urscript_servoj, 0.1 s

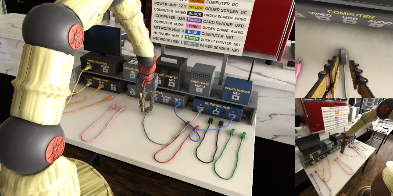R joints -23 30 32 79 4 29 -14, 649 275 37, 15 10 -98, 55 -84 0, 25. Torso joints 171. Base. Camera -83 -434 682, 62 60 -51, 71 -70 3
servoj([-0.4027, 0.5187, 0.5513, 1.3847, 0.0737, 0.5006, -0.2388])
rq_move(207)
set_torso([0.171])
set_base([0.000, 0.000, 0.0000])

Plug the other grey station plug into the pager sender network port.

servoj([-0.4028, 0.5325, 0.5606, 1.3808, 0.0771, 0.4768, -0.2430])
rq_move(214)
set_base([0.000, 0.000, -0.0001])
